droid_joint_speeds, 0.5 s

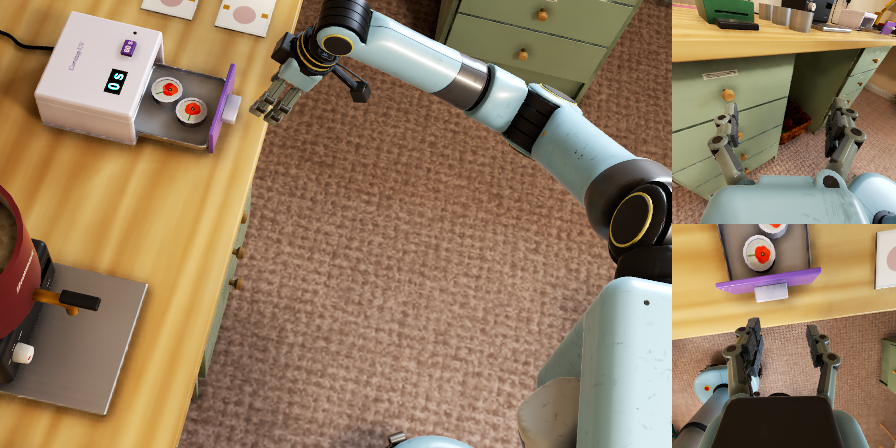R joints 22 50 91 48 -87 6, 530 -532 860, 39 -4 -92, -10 -100 0, 58. L joints -22 35 92 -36 38 -114, 403 314 728, 79 -59 -14, -58 -81 9, 104. Torso joints 381. Camera 412 277 1997, -2 -48 -88, -97 -19 12

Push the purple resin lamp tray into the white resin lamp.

[0.08, -0.21, -0.25, -0.19, 0.11, -0.19, 0.86, 0.00, 0.00, 0.00, 0.00, 0.00, 0.00, 0.00, 0.000]
